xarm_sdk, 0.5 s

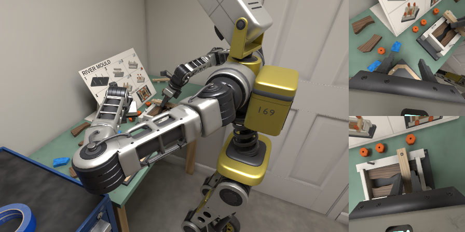R 417 -140 66, 45 3 -89, 8 -100 0, 21. L 427 156 135, 38 -45 -81, -77 -64 0, 65. Base. Camera -71 671 614, 39 -74 -55, -88 -48 2
right.set_servo_cartesian([416.7, -140.2, 65.9, 179.9, -27.1, 4.5])
right.set_gripper_position(160)
left.set_servo_cartesian([426.9, 156.3, 134.9, -180.0, -36.1, -50.4])
left.set_gripper_position(500)
base.move(0.0, 0.0, 0.0)

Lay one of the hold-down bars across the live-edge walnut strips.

right.set_servo_cartesian([416.5, -139.5, 56.3, 179.9, -27.1, 4.5])
right.set_gripper_position(4)
